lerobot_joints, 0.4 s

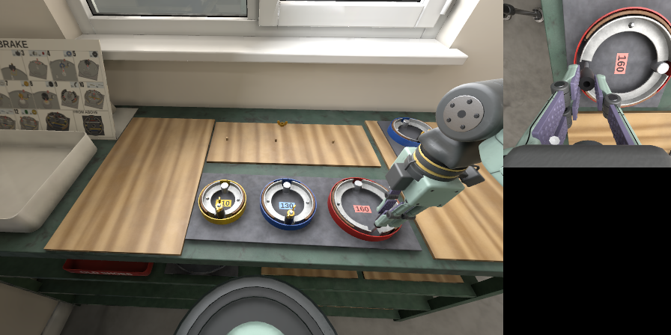R joints 113 103 -69 125 113 -98 -73, 471 -264 101, 1 1 -100, 100 0 1, 18. Torso joints 565. Base. Camera 235 3 493, 67 3 -74, 4 -100 0
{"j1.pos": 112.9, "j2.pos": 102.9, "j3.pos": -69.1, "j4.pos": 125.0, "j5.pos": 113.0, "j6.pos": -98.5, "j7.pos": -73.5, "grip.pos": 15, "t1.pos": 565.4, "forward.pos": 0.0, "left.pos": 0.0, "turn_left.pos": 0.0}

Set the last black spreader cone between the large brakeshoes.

{"j1.pos": 112.9, "j2.pos": 102.0, "j3.pos": -70.1, "j4.pos": 125.8, "j5.pos": 111.8, "j6.pos": -97.9, "j7.pos": -73.2, "grip.pos": 0, "t1.pos": 565.4, "forward.pos": -0.1, "left.pos": -0.1, "turn_left.pos": 0.0}
